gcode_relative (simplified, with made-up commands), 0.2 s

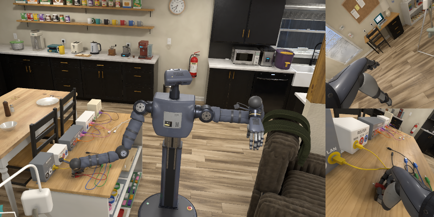R 296 -664 4, 0 -30 -95, -100 1 0, 1, tips 18 34 106, 18 57 108, 6 43 70, -9 40 63, -21 39 57. L 410 452 472, 0 0 -100, -100 0 0, 96, tips 15 12 123, 21 -106 124, 4 -106 125, -13 -107 122, -28 -104 102. Base. Camera 1641 80 1198, -90 -9 -42, -11 99 4

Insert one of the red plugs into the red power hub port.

T1 G91 G1 X11.2 Y0.0 Z11.1 A-0.2 B0.1 C1.0 S0.1
T1 M100 (thumb) 0.1 -1.4 0.9
T1 M100 (index) 0.7 1.0 0.9
T1 M100 (middle) 0.0 0.5 -1.2
T1 M100 (little) -0.4 0.0 -1.2
